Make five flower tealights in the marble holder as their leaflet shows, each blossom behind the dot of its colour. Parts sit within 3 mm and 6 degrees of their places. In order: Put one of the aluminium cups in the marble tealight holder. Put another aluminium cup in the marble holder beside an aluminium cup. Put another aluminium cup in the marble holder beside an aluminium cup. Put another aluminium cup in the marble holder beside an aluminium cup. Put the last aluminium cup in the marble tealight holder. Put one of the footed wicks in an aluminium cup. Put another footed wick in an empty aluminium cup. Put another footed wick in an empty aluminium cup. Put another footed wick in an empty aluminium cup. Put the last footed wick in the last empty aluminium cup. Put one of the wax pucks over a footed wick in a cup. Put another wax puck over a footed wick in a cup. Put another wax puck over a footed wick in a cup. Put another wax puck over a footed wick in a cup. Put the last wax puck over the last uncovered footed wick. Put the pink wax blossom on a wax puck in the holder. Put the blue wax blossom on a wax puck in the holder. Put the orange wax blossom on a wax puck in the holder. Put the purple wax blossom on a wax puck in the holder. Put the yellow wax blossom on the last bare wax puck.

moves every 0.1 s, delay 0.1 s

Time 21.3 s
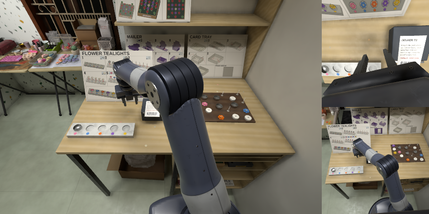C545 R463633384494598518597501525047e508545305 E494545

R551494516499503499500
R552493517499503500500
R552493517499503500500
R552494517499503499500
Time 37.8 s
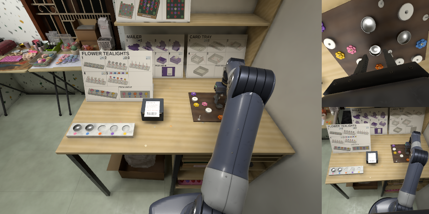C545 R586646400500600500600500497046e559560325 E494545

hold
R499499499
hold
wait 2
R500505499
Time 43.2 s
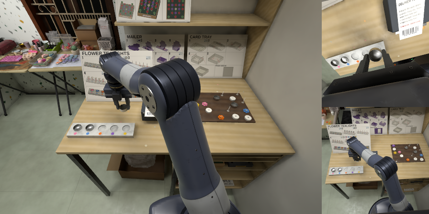C545 R453625366500600500600500498038e505544302 E494545

R451496487500499501500
R456500488
R464515490
R474531493
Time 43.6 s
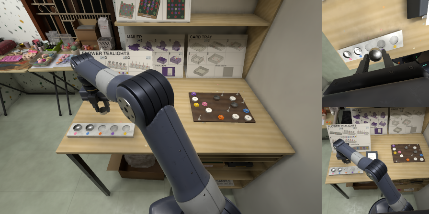C545 R432625361500600500600500499038e493551303 E494545

R484542496
R492544497
R497535498
R499522499
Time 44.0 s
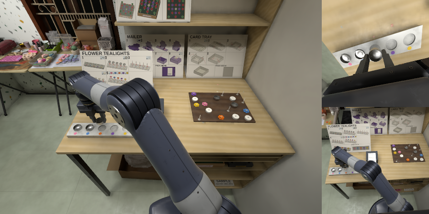C545 R425643359500600500600500499038e486558305 E494545

R501509499
hold
hold
hold
hold
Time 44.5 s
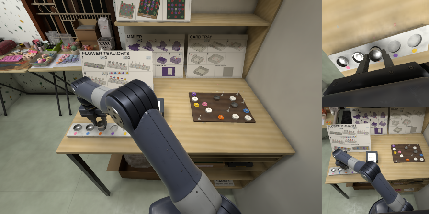C545 R425647359500600500600500499038e485560306 E494545

R502499500
hold
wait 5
R501502498
R500504496
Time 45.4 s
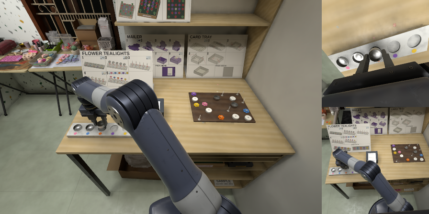C545 R425647359500600500600500499038e485559306 E494545

R500506496
R500507498
R501509499
R501509499
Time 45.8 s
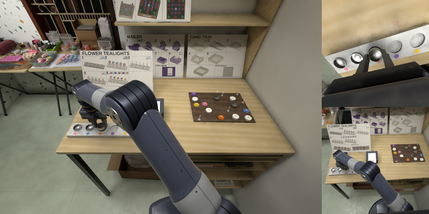C545 R425650358500600500600500499038e484560306 E494545

R501506499
R501502499500500500508
hold
R501499500
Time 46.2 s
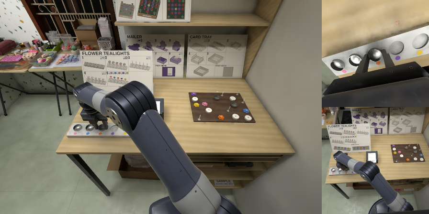C545 R425652358500600500600500499044e484561306 E494545

hold
hold
hold
R501492499
R501483499
